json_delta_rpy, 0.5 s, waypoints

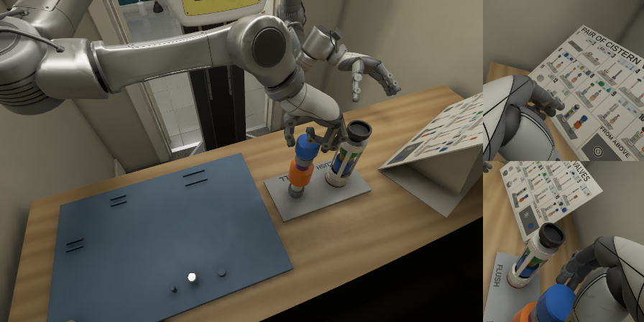R 557 41 211, 1 -1 -100, 48 88 -1, 52, tips 13 17 134, 26 84 135, 7 85 135, -11 44 71. L 399 361 133, 89 -6 -46, -7 -100 0, 104, tips 9 10 133, 25 -112 135, 6 -113 135, -11 -113 131. Base. Camera 845 -191 600, -59 18 -79, 33 94 -3

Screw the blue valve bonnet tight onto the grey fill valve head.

{"right": {"position": {"x": 1.2, "y": 0.3, "z": 0.9}, "rotation": {"roll": 0.5, "pitch": 0.6, "yaw": 45.7}, "thumb": {"thumb_x": -0.3, "thumb_y": -0.2, "thumb_z": 0.0}, "index": {"index_x": -0.2, "index_y": 0.8, "index_z": -0.2}, "middle": {"middle_x": 0.0, "middle_y": -0.1, "middle_z": 0.0}, "ring": {"ring_x": 0.0, "ring_y": -0.1, "ring_z": -0.5}}, "left": {"position": {"x": 0.2, "y": 1.1, "z": -0.5}, "rotation": {"roll": -0.2, "pitch": 0.0, "yaw": 0.0}, "index": {"index_x": 0.1, "index_y": 0.0, "index_z": 0.0}, "middle": {"middle_x": 0.0, "middle_y": 0.1, "middle_z": 0.0}}, "base": {"forward": 0.3, "left": 0.5, "turn_left": -0.1}}
